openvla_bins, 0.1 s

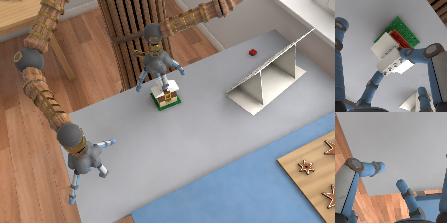R -298 244 1190, 9 58 81, 88 32 -34, 41, tips 0 -31 179, 144 0 159, 0 30 178, -146 0 158. L -33 -148 1397, 9 59 80, -38 -72 57, 57, tips 0 37 178, 115 0 177, -1 -39 178, -116 0 177. Base. Camera 1197, -9 -58 -81

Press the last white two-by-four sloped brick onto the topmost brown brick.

128 128 128 128 128 128 53 128 128 128 128 128 128 128 128 128 128 128 128 128 128 128 128 128 128 55 128 128 128 128 128 128 128 128 128 128 128 128 128 128 128
